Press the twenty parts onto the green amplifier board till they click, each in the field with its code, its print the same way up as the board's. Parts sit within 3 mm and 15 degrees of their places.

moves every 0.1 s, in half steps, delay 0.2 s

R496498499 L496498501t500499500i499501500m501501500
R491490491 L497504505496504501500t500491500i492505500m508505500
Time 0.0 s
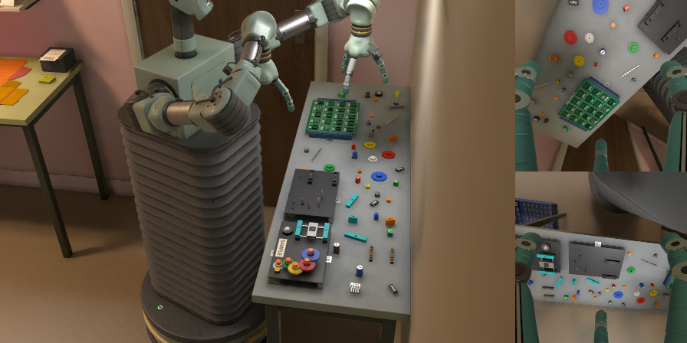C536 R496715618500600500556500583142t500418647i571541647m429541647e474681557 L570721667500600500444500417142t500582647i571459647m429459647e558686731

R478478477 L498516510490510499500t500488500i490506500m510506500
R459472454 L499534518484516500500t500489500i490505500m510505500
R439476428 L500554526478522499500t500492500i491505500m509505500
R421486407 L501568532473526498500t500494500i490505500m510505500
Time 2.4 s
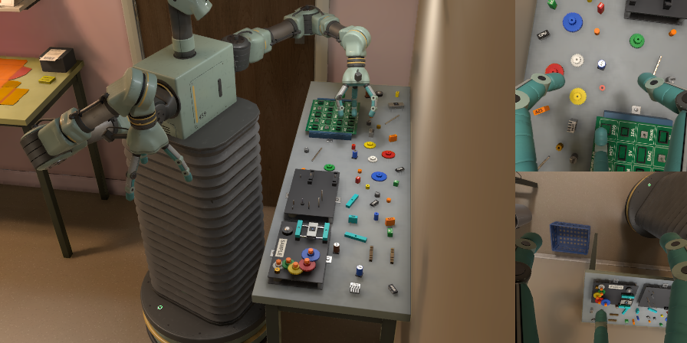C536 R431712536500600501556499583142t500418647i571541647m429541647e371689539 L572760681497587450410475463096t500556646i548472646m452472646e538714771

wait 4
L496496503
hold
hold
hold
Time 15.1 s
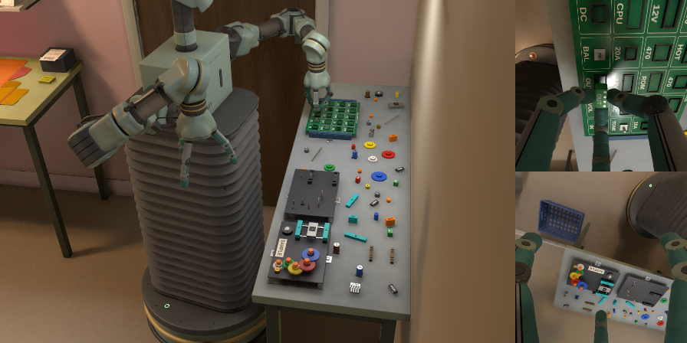C536 R458712548500600500538500592142t500418647i571541647m429541647e398689539 L545778724504600501595496532014t500515646i513493646m488493646e525723791

hold
L498498502
hold
hold
hold
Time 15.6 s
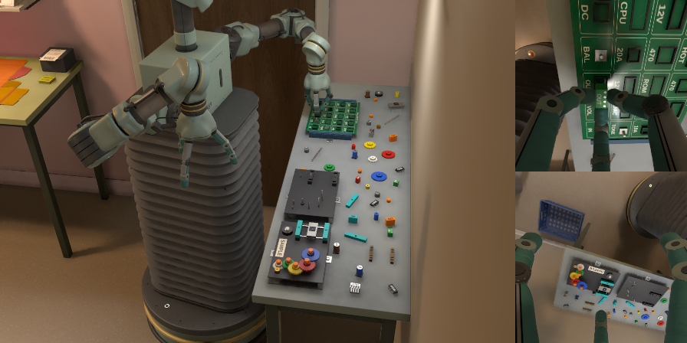C536 R458712548500600500538500592142t500418647i571541647m429541647e398689539 L545779724504600501594496533014t500515646i513493646m488493646e525724791

L500498502
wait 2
L500500502498500500500
L500504504496498500500
L500506504494498502500
L498506504494498502500
L498504504
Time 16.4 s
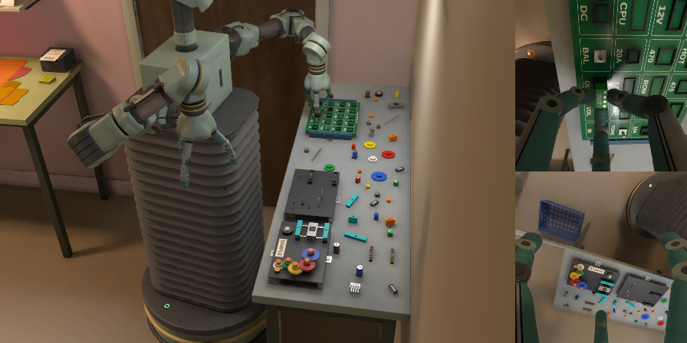C536 R458712548500600500538500592142t500418647i571541647m429541647e398689539 L545780724504600500594496533014t500515646i513493646m488493646e525724792

hold
hold
hold
L498500500498500500500
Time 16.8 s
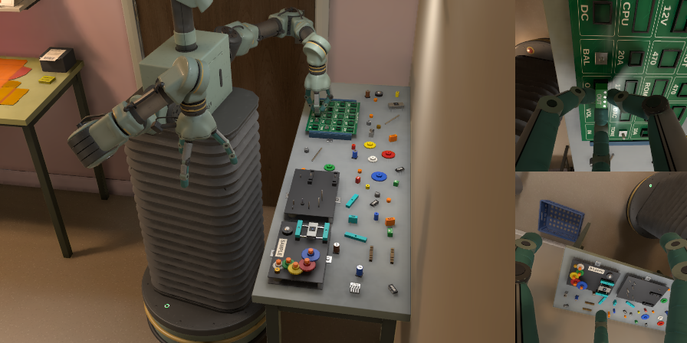C536 R458712548500600500538500592142t500418647i571541647m429541647e398689539 L545781724503600498594498534014t500515646i513493646m488493646e523724793

L498502500
L498504502
L498504502
L498504502
L498504500
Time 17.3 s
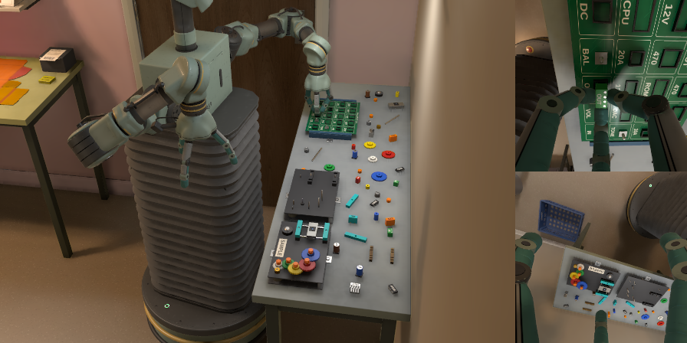C536 R458712548500600500538500592142t500418647i571541647m429541647e398689539 L545781724503600497594498534014t500515646i513493646m488493646e523724793

L498504500
L498504502i494503498m505504498
L498504502
hold
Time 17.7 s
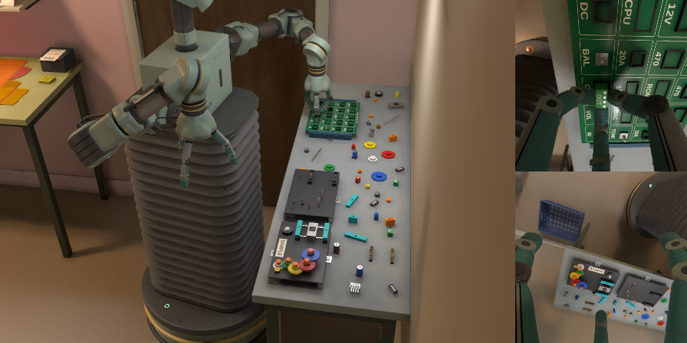C536 R458712548500600500538500592142t500418647i571541647m429541647e398689539 L545782724503600497594498534013t500515646i513493646m488493646e523724793

hold
hold
Lt500497499i497502498m503502498
Lt500499500i499500500m500499500
Lt500502500i501499500m499499500
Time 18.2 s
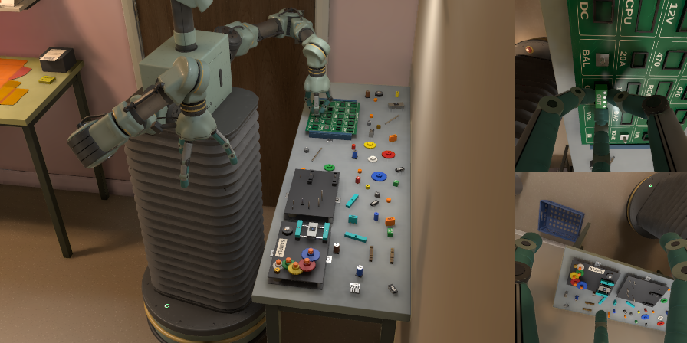C536 R458712548500600500538500592142t500418647i571541647m429541647e398689539 L545783724503600497594498534014t500515646i513493647m488493647e523724794

Lt500503500i503499500m498499500
Lm498499500
Li502499500
Li502499500m497498500
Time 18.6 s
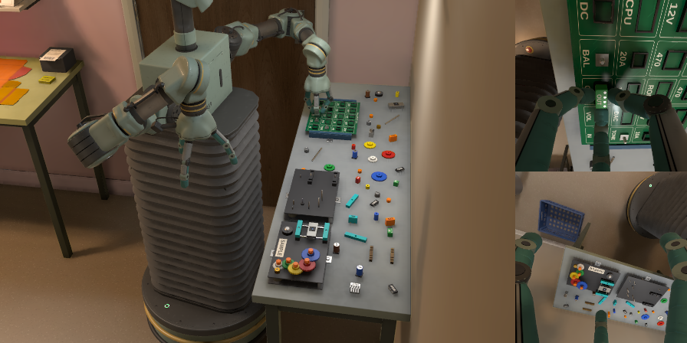C536 R458712548500600500538500592142t500418647i571541647m429541647e398689539 L545783724503600497594498534018t500518646i515492647m486492647e523724794

Li501499500
L500492500
L500484500
L498476500t500499500i497501499m503502499
L498474502t500496499i493504497m508504497
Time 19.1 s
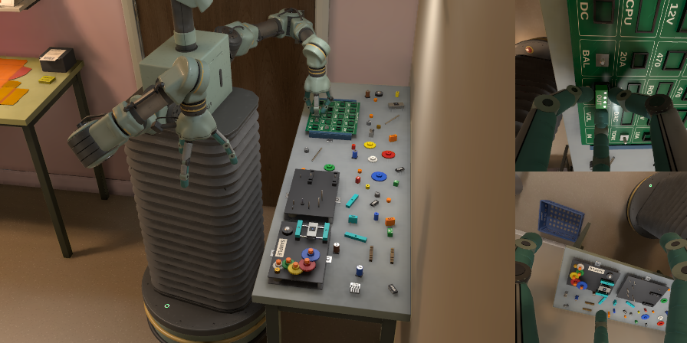C536 R458712548500600500538500592142t500418647i571541647m429541647e398689539 L545783724503600497594498534022t500519646i517491647m483491647e523724794

L498476502t500496501i496502500m505503500
L500482504i497502501
L500488504502500502500t500497501i499501502m502501501
L500492506t500495500i497502500m504502500
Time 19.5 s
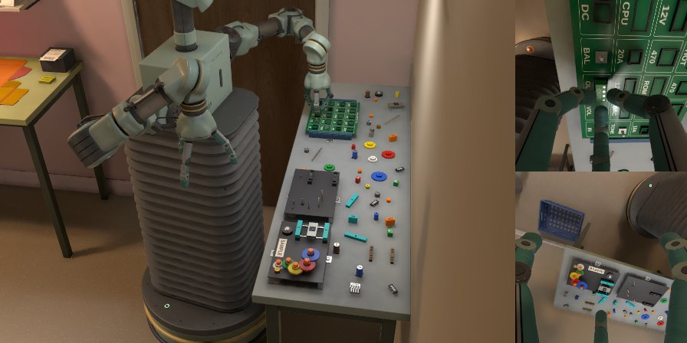C536 R458712548500600500538500592142t500418647i571541647m429541647e398689539 L545779724503600497594498534013t500516646i512493645m488493645e523723794

L500494504504500502500t500494500i496503500m504502500
L500496504504500502500t500495500i495503500m504502500
L500500504t500495500i496502500m504502500
L500502506502500502500t500495500i495502500m504503500
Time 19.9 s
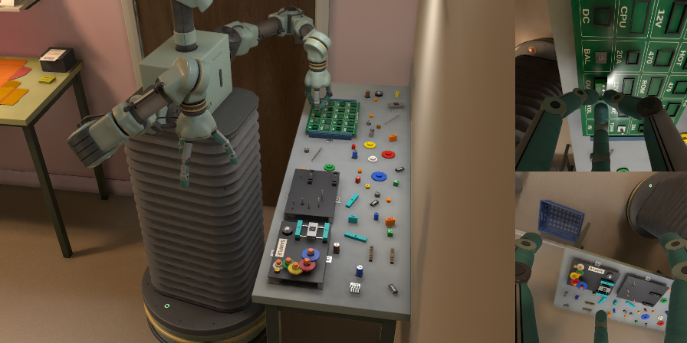C536 R458712548500600500538500592142t500418647i571541647m429541647e398689539 L545778725502600498594499534006t500511647i510494647m491495647e523723793

L500506504502500502500t500497498i496502498m503502498
L498508504t500495498i494504497m506504497
L498512502t500494497i493504496
L498514502
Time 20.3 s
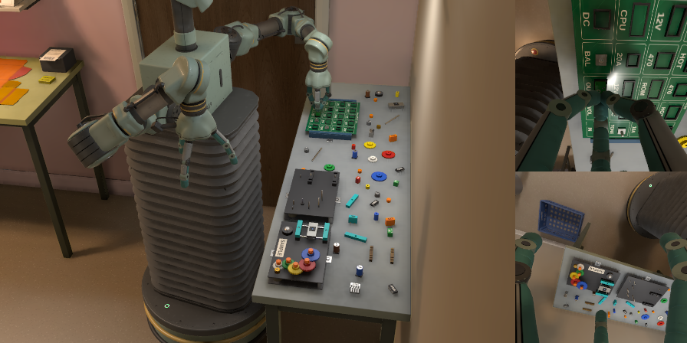C536 R458712548500600500538500592142t500418647i571541647m429541647e398689539 L545778726501600500594500534000t500507647i507496647m493496647e524723793

L498518502
L498524502t500494497i492505496m507505496
L498530502t500493496i491505495m509505495
L500536502
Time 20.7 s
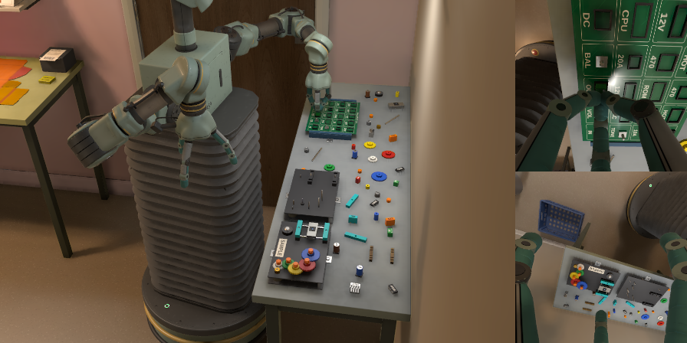C536 R458712548500600500538500592142t500418647i571541647m429541647e398689539 L545779726501600500594499534000t500507647i507496647m494496647e524723793

L500538502
Lt500493497m508505496
hold
hold
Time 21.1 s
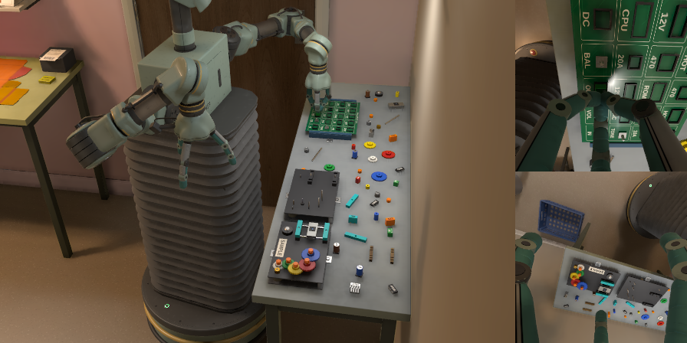C536 R457712548500600500538500592142t500418647i571541647m429541647e399689539 L545780726502600500594499534000t500506646i506496646m494496646e524724793

L498514502
L498492502i492505496
L498468502500500502500t500498499i496502498m503502498
L502446496498498498500t500507500i505497500m495497500
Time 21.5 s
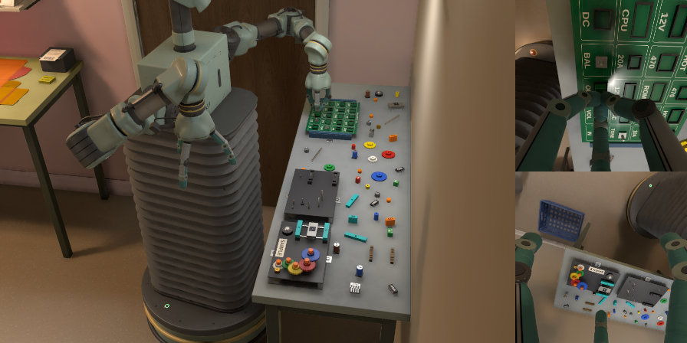C536 R457712548500600500538500592142t500418647i571541647m429541647e399689539 L545780726501600500594499534000t500506646i506496646m494496646e524724793

L516438469498494496500t500513500i511494500m489494500
L536446436498492492500t500512500m489494500
L556464405498490492500
L567478390498488492500e589504395
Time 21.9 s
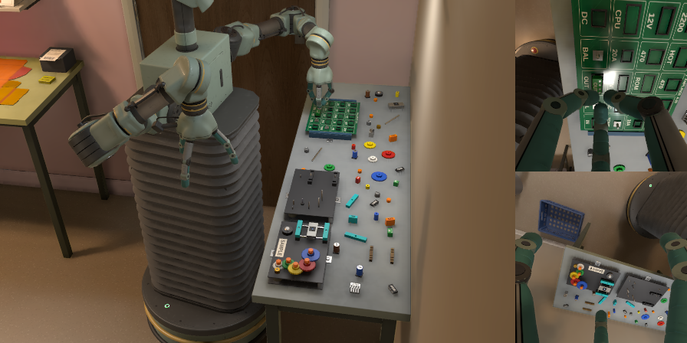C536 R458712548500600500538500592142t500418647i571541647m429541647e398689539 L547773723502600499593499536013t500515647i512493646m488493646e525722792

L571486384496488492500t500501500e583502387
L571490384497488490500e573504388
L569490384497488490500
L569490384497488490500
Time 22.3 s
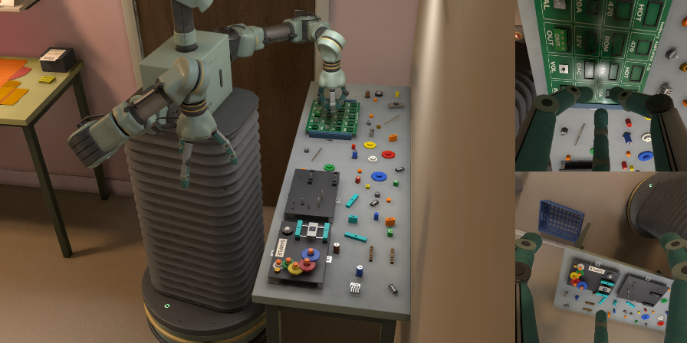C536 R458712548500600500538500592142t500418647i571541647m429541647e398689539 L558769706506600499591495542025t500520647i517490647m482490647e539723776

L569490384497488490500
L571490384497488490500
L571488384495488490500
L571490386495488490500e529486386
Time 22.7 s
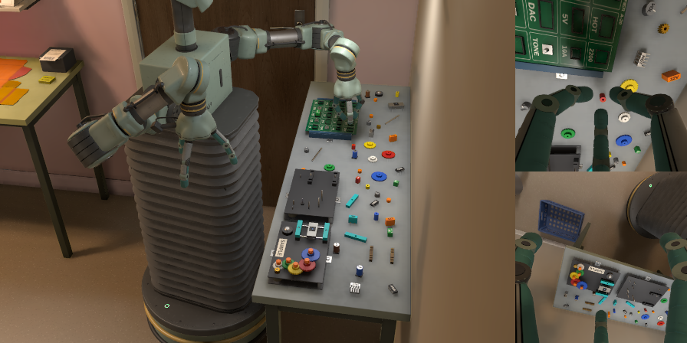C536 R458712548500600500538500592142t500418647i571541647m429541647e398689539 L570768686511599498587491548025t500520647i517490647m482490647e549723758

L571490386495488490500e523480385
L571490386495488490500e517474383
L569490388495488490500e511474380
L567492392495490490500
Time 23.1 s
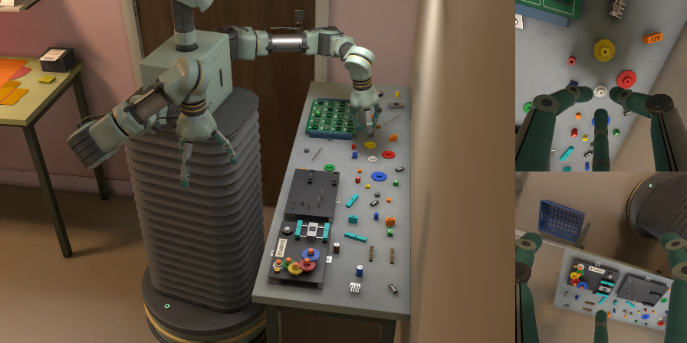C536 R458712548500600500538500592142t500418647i571541647m429541647e398689539 L584767664517598496583488555025t500520647i517490647m482490647e555720734

L560498405497490490500
L549506421496492492500
L533520448496494494500e494498436
L518530473496496496500
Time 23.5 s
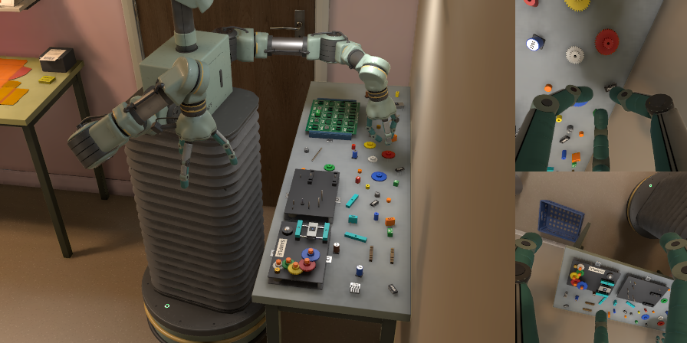C536 R458712548500600500538500592142t500418647i571541647m429541647e398689539 L593766649521598496579485559025t500520647i517490647m482490647e556718719

L506526492
L500514502498498498500
L498504504
hold
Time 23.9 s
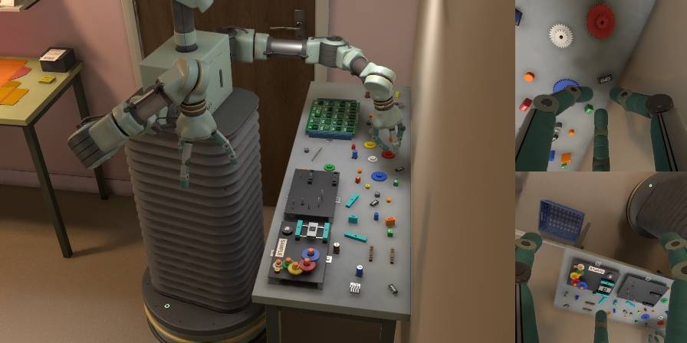C536 R458712548500600500538500592142t500418647i571541647m429541647e398689539 L597771644524597495577484562025t500520647i517490647m482490647e555718711

hold
hold
L508514500498492500500t500495500i495503500m504502500
L518530497496486498500
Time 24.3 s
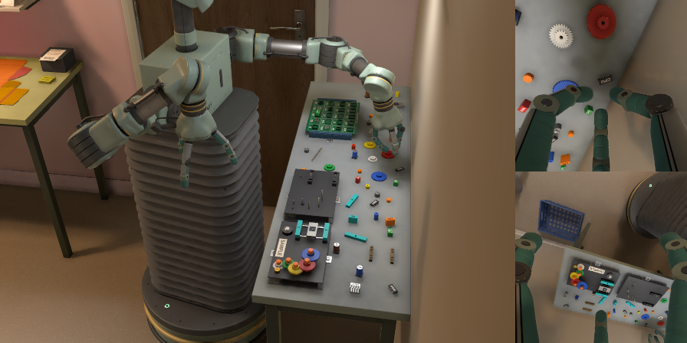C536 R458712548500600500538500592142t500418647i571541647m429541647e398689539 L597771644524597495577484562025t500520647i517490647m482490647e555718712

L528546494494478498500t500495500m504503500
L531552492492478498500t500495500i495503500m504503500
L524548493492480498500t500495500i495503500m504503500e493528476
L518538497494484498500t500495500i495503500m505502500e495518480
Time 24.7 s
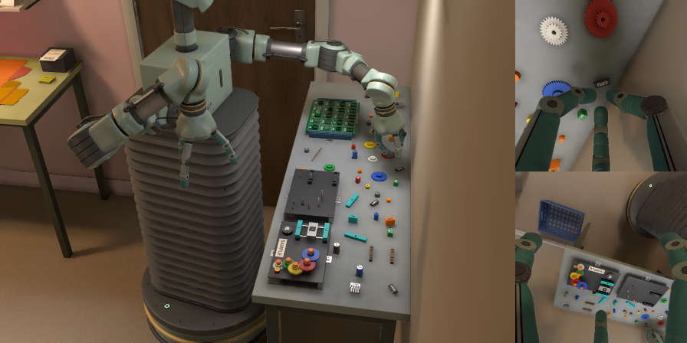C536 R458712548500600500538500592142t500418647i571541647m429541647e398689539 L600776643525597495572485568015t500515647i513493647m486492647e554721710

L512526499t500495500i495503500m505502500
L506518500498494498500t500495500i495503500m505503500
L504514500t500495500i495503500m505503500
L504514502m505503499
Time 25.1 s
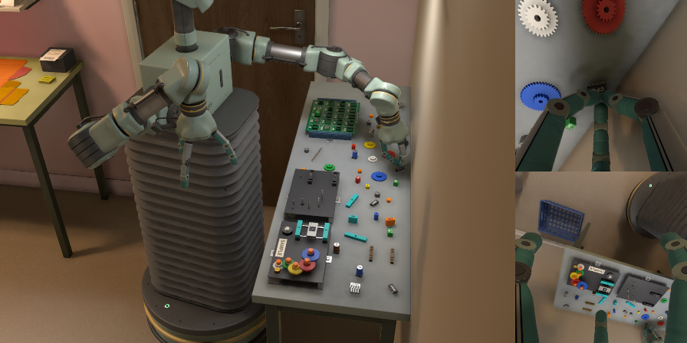C536 R458712548500600500538500592142t500418647i571541647m429541647e398689539 L604783642526596495565486574003t500509647i508496647m491494647e553725707

L504514502t500495498i494504496m505503497
L504514502t500494497i493504495m506504496
L496508508i493504496m506503497
L487502515t500494497m506504497
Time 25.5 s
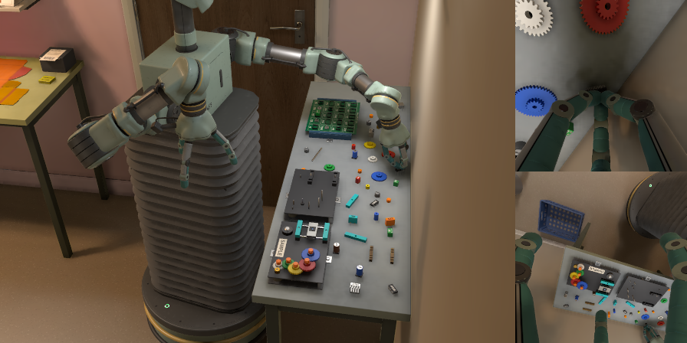C536 R458712548500600500538500592142t500418647i571541647m429541647e398689539 L604785641527596495565486575000t500507648i506496648m493496647e553727706

L479502521
L474502524
L474502524
L474502524t500495498
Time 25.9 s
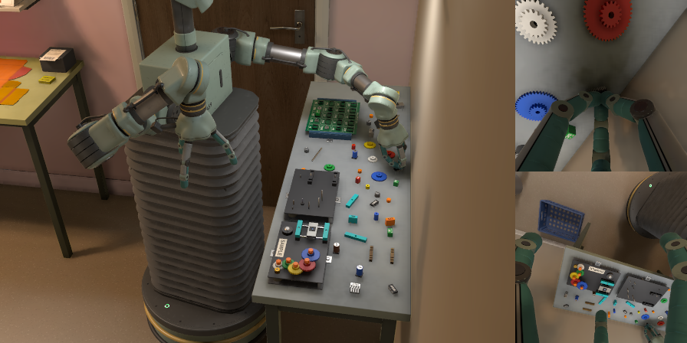C536 R458712548500600500538500592142t500418647i571541647m429541647e398689539 L603786643527596494565486575000t500507647i505496648m493496647e553727708

L474502524i494503497
L474500524t500495497
L481494519t500495497i495503497
L489484511t500496497m506503497
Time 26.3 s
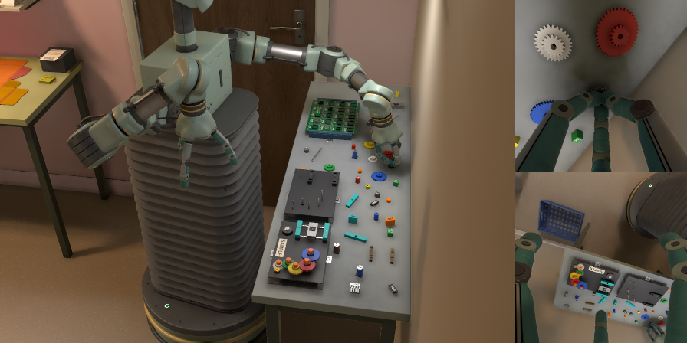C536 R458712548500600500538500592142t500418647i571541647m429541647e398689539 L599786646528596494565486575000t500507648i505496648m493496647e554728714

L496472506t500500498i499500498m502501498
L498464502t500508499i506496499m494497499
L498470502t500513499i511493499m490494499
Lt500512500i511493500m490494500
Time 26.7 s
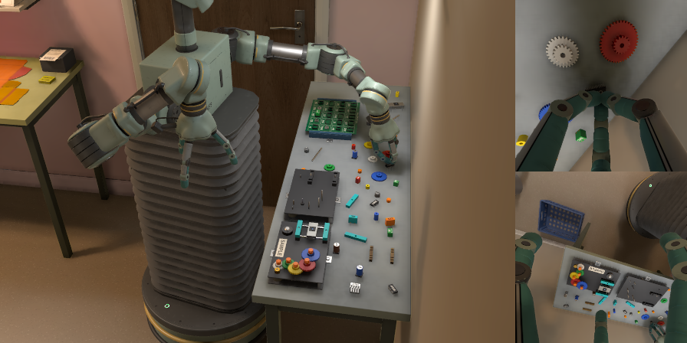C536 R458712548500600500538500592142t500418647i571541647m429541647e398689539 L597784648527596494565486575000t500508647i506496647m493496647e554727717

hold
L500496504
hold
Li500501500
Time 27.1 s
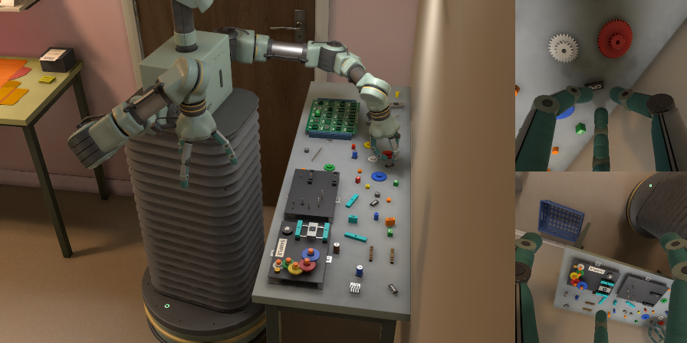C536 R458712548500600500538500592142t500418647i571541647m429541647e398689539 L597781648527596495565486575024t500521646i517489647m483490646e555725717

Lt500499500i500501500
Lt500501500i501500500m499499500
L498492502502506504500
L500488502503510510500m499499500
L500482502507516518500
L500478502509520523500
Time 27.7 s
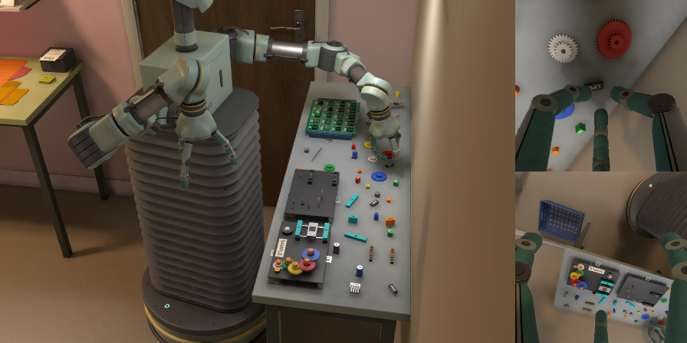C536 R458712548500600500538500592142t500418647i571541647m429541647e398689539 L597781648526596495566486574027t500522646i518489647m482489647e555725717

L500476502509524525500
L500476506509524525500
L498482508507524522500
L495492510505520520500
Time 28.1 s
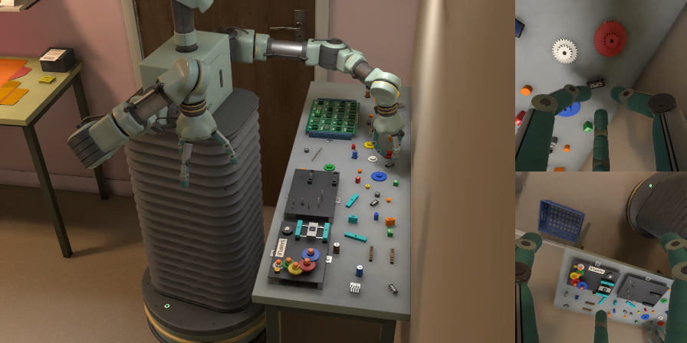C536 R458712548500600500538500592142t500418647i571541647m429541647e398689539 L597778648513599497575492566028t500522646i519489647m481489647e555720712

L496502508503516516500
L496510506503510512500
L498508504502506506500
hold
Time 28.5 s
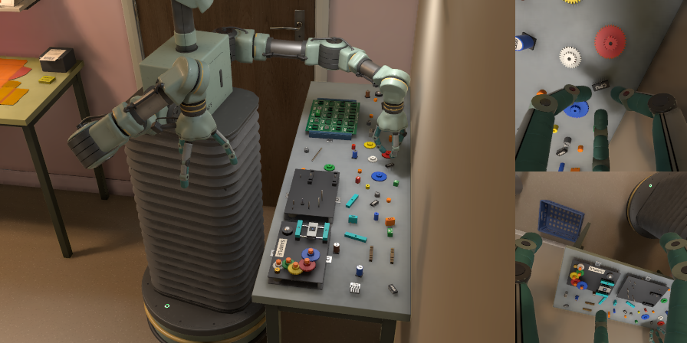C536 R458712548500600500538500592142t500418647i571541647m429541647e398689539 L597777649502600499582499557028t500522646i519489647m481489647e554717708

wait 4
L498498504
hold
L498498506
hold
L498498504
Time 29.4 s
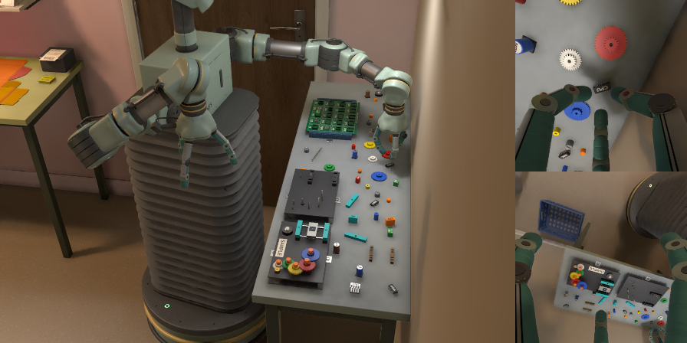C536 R458712548500600500538500592142t500418647i571541647m429541647e398689539 L597778649500600500583500555028t500522646i519489647m481489647e554718706

hold
hold
L502512500500512500500t500498500i496502499m503502499
L504526500500522500500t500495498i492505496m507504497
L508538498500530500500t500499500i497502499m503502499
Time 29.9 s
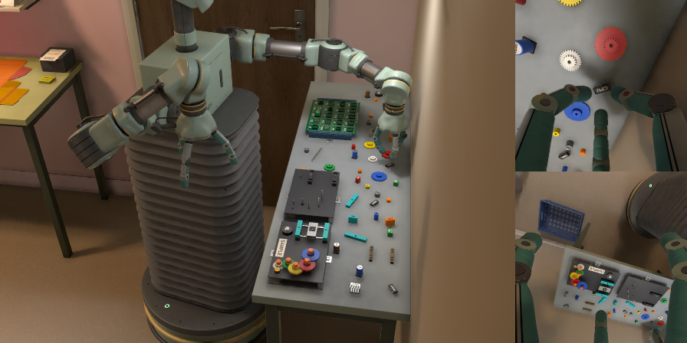C536 R458712548500600500538500592142t500418647i571541647m429541647e398689539 L597778649500600500583500555028t500522646i519489647m481489647e554718706

L508538498500530500500i502499501m498499501
L506534498500524500500
L502528500
L500524502
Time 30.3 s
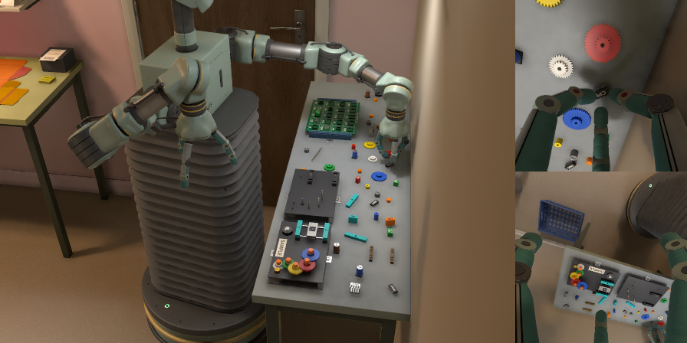C536 R458712548500600500538500592142t500418647i571541647m429541647e398689539 L598783649500600500590500543020t500520646i515491645m485491645e553720704

L498518504
hold
hold
L498500502
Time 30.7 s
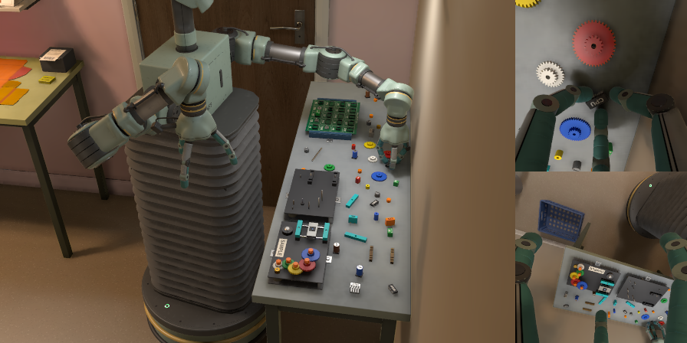C536 R458712548500600500538500592142t500418647i571541647m429541647e398689539 L599788648499600500593500538025t500520646i517490647m482490647e553723702

Lt500497500i496502500m504502500
Lt500496500i495503500m504503500
Lt500496500m505503500
Lt500496501i495503500m505503500
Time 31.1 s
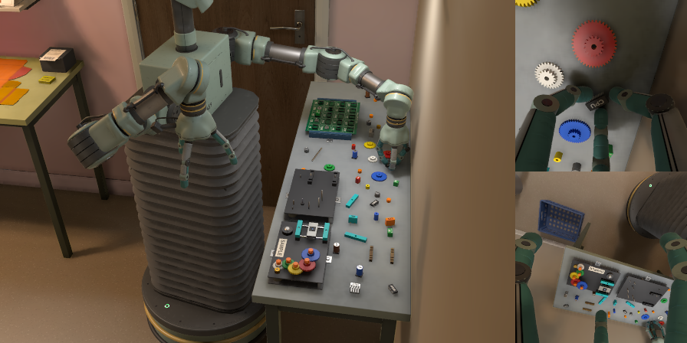C536 R458712548500600500538500592142t500418647i571541647m429541647e398689539 L598789648500600500593500538023t500519646i516490647m483490647e552723702

L498500504t500496501i495503500m505503500
Lt500495500i499500499m500500499
Lt500497498i495502497m505502497
Lt500495496i492505495m509505495
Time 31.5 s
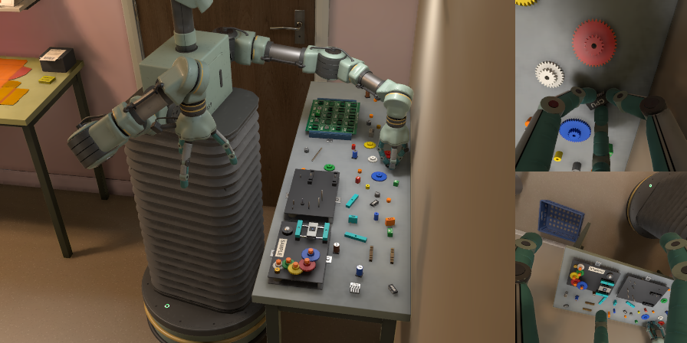C536 R458712548500600500538500592142t500418647i571541647m429541647e398689539 L598788648500600500593500538015t500515648i513493648m486492648e552723702

Lt500496497
L496490504
L498480504i492504497m507504497
L498466504
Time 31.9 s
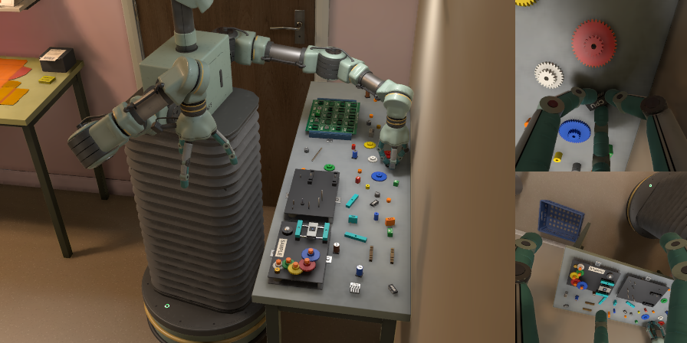C536 R458712548500600500538500592142t500418647i571541647m429541647e398689539 L598789648500600500593500538013t500514646i512493646m487493646e552723702

L498460502
L498468502
hold
L498492504
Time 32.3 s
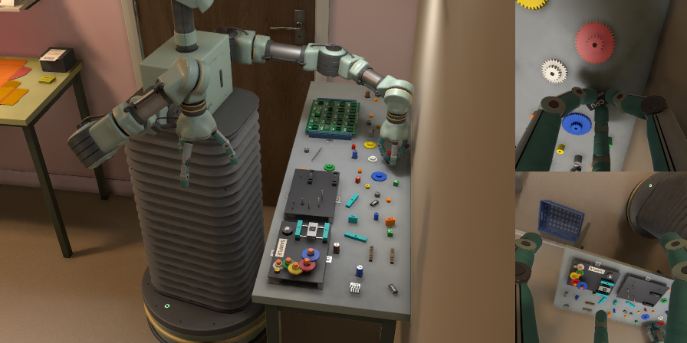C536 R458712548500600500538500592142t500418647i571541647m429541647e398689539 L598784648500600500593500538013t500514646i512493647m487493647e553721702

hold
hold
Lm508503496
L493490512500496500500
L486476527500490500500
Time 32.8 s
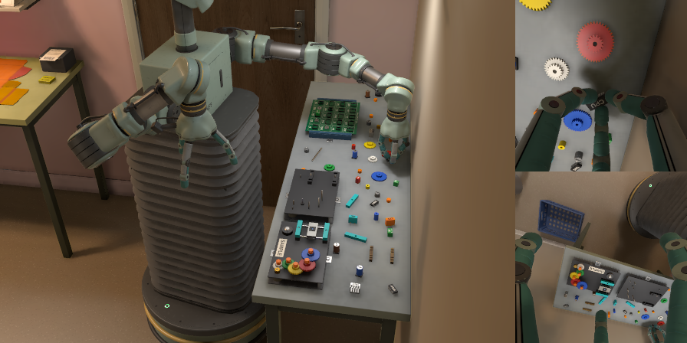C536 R458712548500600500538500592142t500418647i571541647m429541647e398689539 L599783648500600500593500538013t500514646i512493647m487493647e553720703

L476468557500480500500
L464470590500472500500
L455480617500468500500
L448486633500464500500
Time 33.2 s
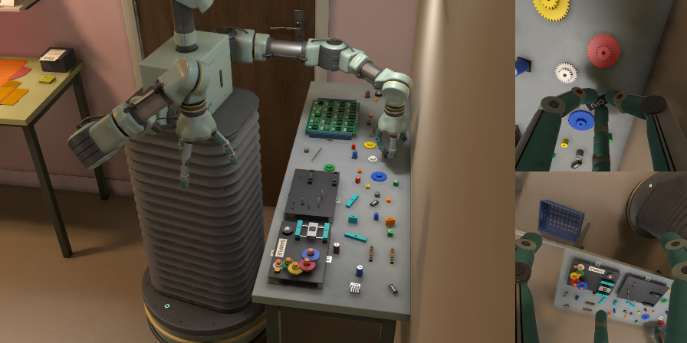C536 R458712548500600500538500592142t500418647i571541647m429541647e398689539 L596780653500600500590500544013t500514646i512493647m487493646e554718708

L445490639500464500500
L443490639500462502500
L443490639500462502500
L443490639500462502500
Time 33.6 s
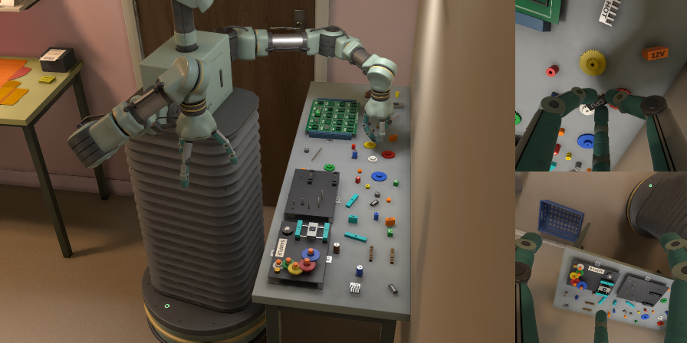C536 R458712548500600500538500592142t500418647i571541647m429541647e398689539 L589778674501600500579499561013t500514646i512493647m487493646e555718733

L443490639500462502500
L443492639500464502500
L445490639500464502500
L445490639500464502500i491503495
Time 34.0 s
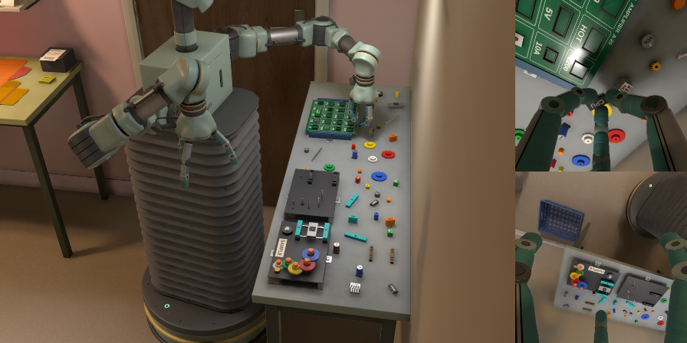C536 R458712548500600500538500592142t500418647i571541647m429541647e398689539 L579776697500600500564500577013t500514646i512493647m487493646e549719757

L443490639500462502500
L443490639502462502500
L446492637502462502500
L446494631502464502500
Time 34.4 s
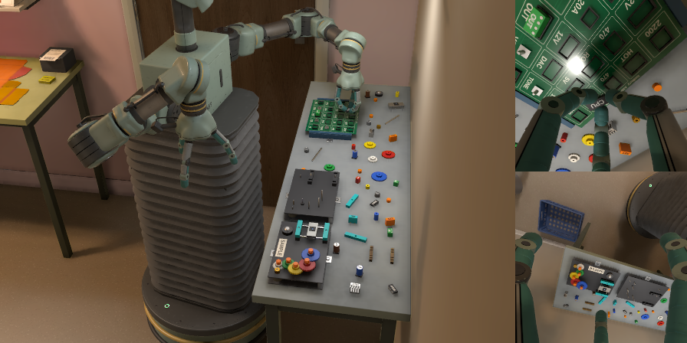C536 R458712548500600500538500592142t500418647i571541647m429541647e398689539 L570775722500600500544501590013t500514646i512493646m487493647e534718783

L453502617500468500500
L460516596500472500500
L474528567500478500500
L486538535500484500500
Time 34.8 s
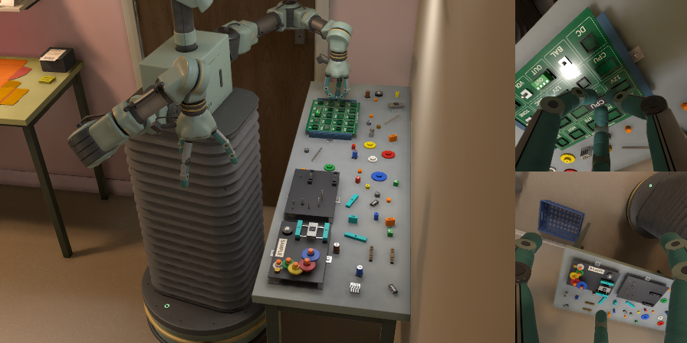C536 R458712548500600500538500592142t500418647i571541647m429541647e398689539 L562775740499600500528500596013t500514646i512493646m487493647e522717795

L493534514
L498522504
hold
hold
